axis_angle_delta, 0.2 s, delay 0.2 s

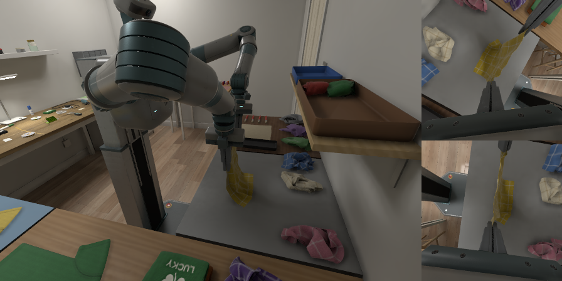R 451 -148 930, 0 13 -99, 100 0 0, 2. L 451 65 944, 0 -29 -96, -75 -63 19, 2. Camera 591 -768 1377, -27 85 -46, 96 28 -5

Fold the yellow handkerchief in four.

right position: -3.3 0.1 -4.2; rotation: -0.94 0.34 0.04 0.9; gripper: 0.0
left position: -3.3 0.0 -4.2; rotation: 0.83 0.26 0.49 1.6; gripper: 0.2
